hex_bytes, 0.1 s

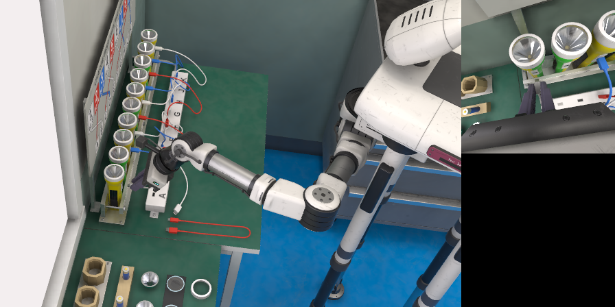R -97 1376 1070, -58 82 5, 8 -1 100, 11. Base. Camera 2285, 9 75 66, 99 -12 0

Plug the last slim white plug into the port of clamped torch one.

81580181080880B805FFF800800800
